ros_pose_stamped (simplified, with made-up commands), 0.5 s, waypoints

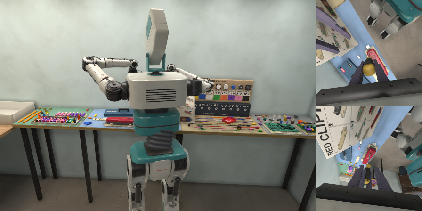R 389 -18 255, 0 68 -73, -100 0 0, 44. L 393 97 224, 0 1 -100, -77 64 1, 35. Base. Camera -1049 264 712, 91 -23 -35, -24 -97 2
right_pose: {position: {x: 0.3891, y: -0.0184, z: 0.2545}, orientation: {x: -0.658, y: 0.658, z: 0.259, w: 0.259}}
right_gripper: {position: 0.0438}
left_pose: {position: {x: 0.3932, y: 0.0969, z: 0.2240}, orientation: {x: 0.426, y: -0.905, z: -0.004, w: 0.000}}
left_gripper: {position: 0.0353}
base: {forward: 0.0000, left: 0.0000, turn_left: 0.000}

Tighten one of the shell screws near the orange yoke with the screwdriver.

right_pose: {position: {x: 0.3900, y: -0.0182, z: 0.2542}, orientation: {x: -0.657, y: 0.659, z: 0.259, w: 0.259}}
left_pose: {position: {x: 0.3958, y: 0.0935, z: 0.2189}, orientation: {x: 0.041, y: -0.999, z: 0.001, w: -0.002}}
left_gripper: {position: 0.0014}
